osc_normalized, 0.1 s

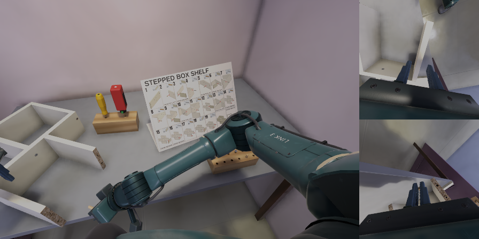R 375 125 41, 27 64 -72, -67 66 33, 6. L 458 312 180, 4 4 -100, -79 62 -1, 40. Base. Head -22 42. Camera 107 -31 579, 69 -28 -67, -37 -93 0

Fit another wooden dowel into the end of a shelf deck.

[0.020, 0.067, -0.020, -0.003, -0.057, 0.045, 1.00, 0.000, 0.000, 0.000, 0.000, 0.000, 0.000, 0.28, 0.000, 0.000, 0.000, 0.000, 0.000]
